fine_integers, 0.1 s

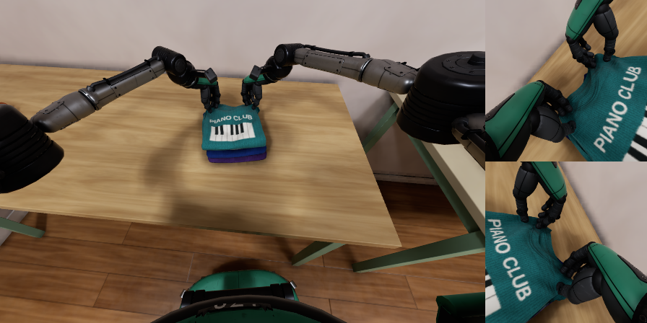R 690 -77 66, -4 4 -100, 79 61 0, 15, tips 15 32 124, 21 62 125, 4 62 126, -12 63 121, -28 64 110. L 680 62 67, -3 -5 -100, -87 50 0, 16, tips 15 -32 124, 21 -62 126, 4 -63 125, -12 -63 121, -28 -65 109. Base. Camera 142 -6 467, 59 -5 -81, -7 -100 1
69037,-7685,6583,-13635,-27726,-318,1545,1519,3198,12430,2082,6249,12535,427,6237,12563,-1237,6270,12150,-2760,6447,10955,68041,6193,6723,15462,-26798,485,1558,1524,-3193,12447,2117,-6230,12571,380,-6274,12531,-1246,-6262,12143,-2773,-6463,10941,0,0,0

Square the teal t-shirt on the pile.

68834,-8170,6535,-13876,-27605,-323,1745,1436,2943,12508,2162,6225,12529,429,6245,12568,-1239,6263,12152,-2754,6443,10957,67991,6699,6675,15662,-26599,412,1594,1445,-3160,12454,2117,-6130,12471,380,-6265,12533,-1248,-6254,12146,-2769,-6456,10943,7,24,1
